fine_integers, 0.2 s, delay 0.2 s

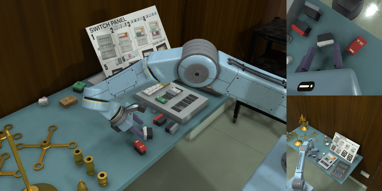R 526 265 856, -48 -48 -74, -71 71 0, 53. Camera 52 750 1475, 57 -60 -57, -73 -69 0
52605,26458,85585,9305,-22444,3591,5267

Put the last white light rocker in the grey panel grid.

52156,25984,84046,9298,-22456,3600,4767
